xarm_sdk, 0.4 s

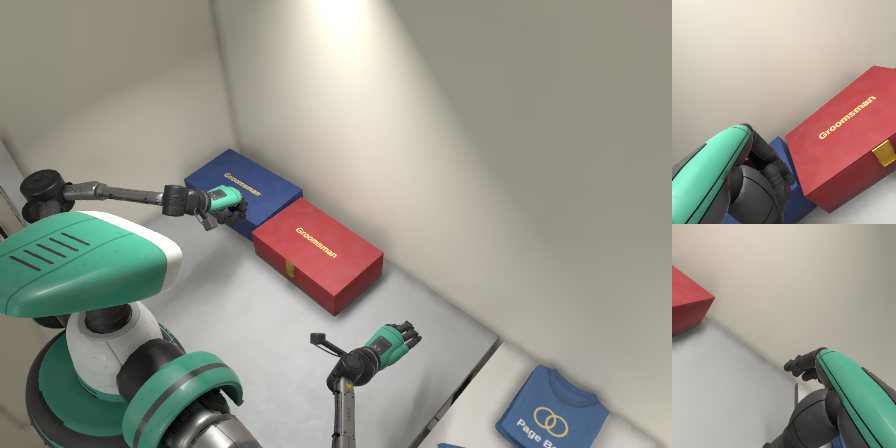R 478 -310 146, 37 1 -93, 93 0 37, 96, tips 15 -12 123, 21 104 125, 4 106 125, -12 107 122, -28 105 102. L 479 203 213, 26 0 -97, -96 6 -26, 0, tips 21 -44 80, 17 -48 124, 6 -43 74, -10 -40 66, -22 -39 60. Base. Camera -43 -644 1205, 50 47 -73, 68 -73 -1
right.set_servo_cartesian([477.8, -310.0, 145.8, 158.3, -0.5, 90.1])
right.set_gripper_position(850)
right.move_thumb(15.1, -12.3, 123.0)
right.move_index(21.0, 104.3, 124.7)
right.move_middle(4.2, 106.2, 125.1)
right.move_ring(-12.3, 107.0, 121.9)
right.move_little(-27.9, 104.7, 102.0)
left.set_servo_cartesian([479.4, 202.7, 213.4, -165.0, 0.7, -93.4])
left.set_gripper_position(0)
left.move_thumb(21.3, -43.9, 80.3)
left.move_index(17.5, -47.5, 124.1)
left.move_middle(5.8, -43.4, 74.4)
left.move_ring(-10.1, -40.1, 66.4)
left.move_little(-22.4, -39.0, 59.8)
base.move(0.0, 0.0, 0.0)

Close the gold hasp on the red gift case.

right.set_servo_cartesian([477.8, -310.1, 145.8, 158.3, -0.5, 90.1])
right.move_thumb(15.2, -12.5, 123.0)
right.move_index(21.0, 105.4, 124.2)
right.move_middle(4.3, 106.6, 124.8)
right.move_ring(-12.3, 107.1, 121.8)
right.move_little(-27.5, 104.6, 102.1)
left.set_servo_cartesian([480.9, 206.9, 216.0, -165.7, 0.6, -93.4])
left.move_thumb(21.3, -43.9, 81.1)
left.move_index(17.0, -49.1, 124.6)
left.move_middle(5.8, -43.4, 74.3)
left.move_ring(-10.1, -40.1, 66.3)
left.move_little(-22.2, -39.2, 60.1)
base.move(0.0, -0.1, 0.0)
